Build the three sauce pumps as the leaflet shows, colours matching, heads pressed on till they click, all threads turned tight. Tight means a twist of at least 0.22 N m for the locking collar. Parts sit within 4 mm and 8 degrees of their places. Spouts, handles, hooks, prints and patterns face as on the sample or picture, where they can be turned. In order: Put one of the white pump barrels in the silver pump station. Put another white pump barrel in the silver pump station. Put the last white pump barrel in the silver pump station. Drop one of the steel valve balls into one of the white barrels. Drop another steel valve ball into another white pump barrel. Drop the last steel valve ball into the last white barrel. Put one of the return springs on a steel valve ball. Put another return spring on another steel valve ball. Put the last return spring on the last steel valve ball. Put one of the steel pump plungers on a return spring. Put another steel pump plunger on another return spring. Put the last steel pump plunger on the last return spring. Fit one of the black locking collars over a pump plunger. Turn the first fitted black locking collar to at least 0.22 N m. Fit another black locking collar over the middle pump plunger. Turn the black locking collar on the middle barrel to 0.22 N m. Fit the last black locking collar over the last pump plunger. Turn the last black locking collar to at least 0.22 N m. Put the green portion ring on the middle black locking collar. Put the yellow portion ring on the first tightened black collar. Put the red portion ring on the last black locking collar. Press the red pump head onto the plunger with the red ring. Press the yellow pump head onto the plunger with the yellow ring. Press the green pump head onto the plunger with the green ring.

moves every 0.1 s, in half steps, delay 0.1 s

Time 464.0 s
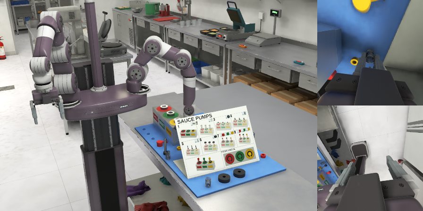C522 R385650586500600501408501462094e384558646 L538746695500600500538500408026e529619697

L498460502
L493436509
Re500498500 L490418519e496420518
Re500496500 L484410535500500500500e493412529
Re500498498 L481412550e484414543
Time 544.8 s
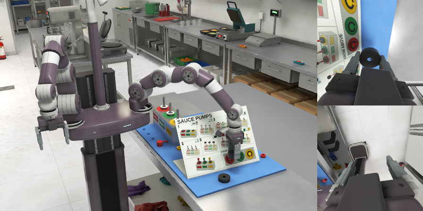C522 R389675577500600501408501461094e387582638 L585727636501600500527499404058e538628661

L455402537500432502500
L453404539500434504500
L451406541502434504500
L449408542502434502500
L446414548500434502500
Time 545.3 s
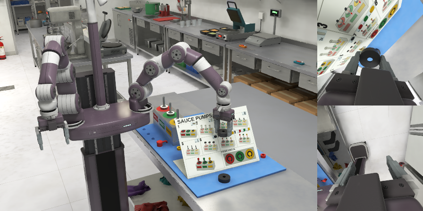C522 R389675577500600501408501461094e387582637 L573701646500600500579500438058e525604670

L443418554500434502500
L441424560502434502500
L438434565502432502500
L433446573500432502500
L433456579500434502500
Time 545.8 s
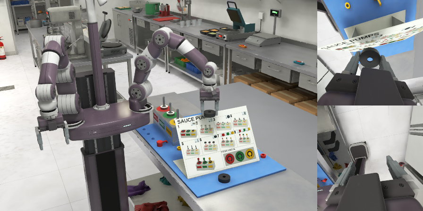C522 R389675577500600501408501461094e387582637 L558682662500600500600499496058e506587682

L432470585502434502500
L431484589502434502500
L433496589502434502500
L437504591502432502500e443484524
Re500496498 L441512594502434500500e456488515
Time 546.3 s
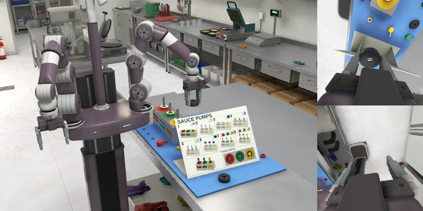C522 R388675577500600501408501461094e387582637 L540677684500600499583500556058e485580693

L447520595502434500500
L453530597502434502500
L461538596502434502500
L469546595504434502500
L475554592504434502500
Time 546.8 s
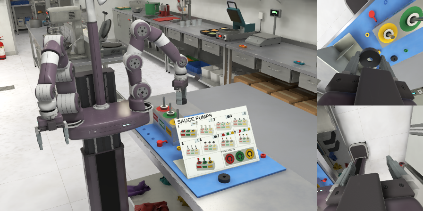C522 R388675577500600501408501461094e387582637 L527685710500600498535502594058e479579697

L480558588504432500500
L482554583504436500500
L487540563502448500500
L491526541502462500500
L496512522502480500500
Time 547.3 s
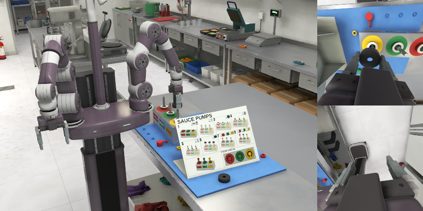C522 R389674578500600501408501461094e387582637 L523698730500600499480501598058e490583707

hold
hold
hold
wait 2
L500500500
L500500498
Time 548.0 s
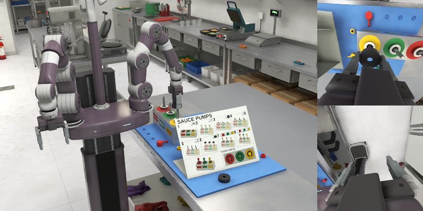C522 R389675577500600501408501461094e387582637 L523699731500600500475500597058e492584709

hold
hold
hold
L502508500
L506518499
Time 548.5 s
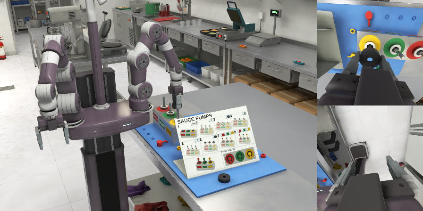C522 R388675577500600501408501461094e387582637 L523699731500600500475500597058e492584709

L504520498
L502518500
L500518500
L498522500
L498530500
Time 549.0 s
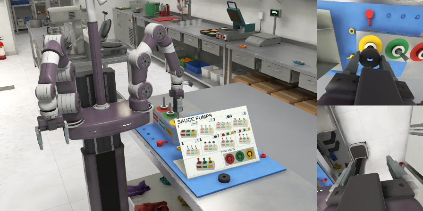C522 R389675577500600501408501461094e387582637 L524705731500600500475500597058e496586712

L500538500
L500542500
L500540500
L500534500
L498524498
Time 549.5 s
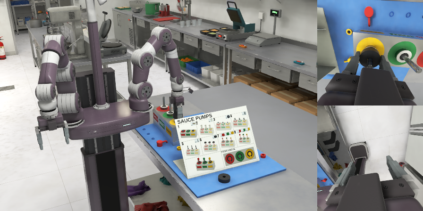C522 R389674578500600501408501461094e387582637 L524716731499600499475500597058e504592717

L496512498
hold
hold
hold
L500502502
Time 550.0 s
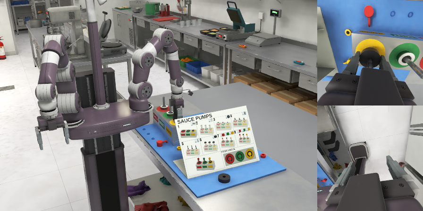C522 R389675577500600501408501461094e387582637 L524718731500600500475500597058e506595719

L502506502
L500510502
L500510500
hold
L500502500500506498500
